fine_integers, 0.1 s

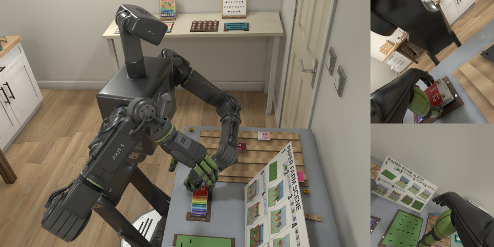R 302 -308 420, 0 0 -100, 100 0 0, 96, tips 15 -12 123, 21 106 124, 4 106 125, -13 107 122, -28 104 102. L 234 -56 42, 0 -6 -100, 99 17 -1, 55, tips 15 -10 124, 24 -80 125, 6 -80 125, -10 -41 60, -22 -40 54. Base. Camera 506 -874 1069, -27 73 -63, 95 30 -7
30184,-30841,41967,-22202,-22207,14,9600,1495,-1204,12306,2111,10565,12424,395,10633,12532,-1254,10668,12163,-2814,10435,10223,23449,-5556,4201,20018,23706,-673,5460,1500,-1014,12398,2391,-7985,12501,637,-7964,12507,-952,-4100,6004,-2167,-4011,5393,0,0,0

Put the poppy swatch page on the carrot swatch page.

30182,-30824,41973,-22210,-22216,37,9600,1492,-1200,12307,2113,10562,12425,393,10631,12533,-1256,10666,12164,-2816,10434,10224,23435,-5547,3913,20019,23702,-678,3994,1535,-1590,12368,2376,-7746,12482,632,-7679,12454,-957,-4108,5999,-2153,-4012,5378,0,6,1
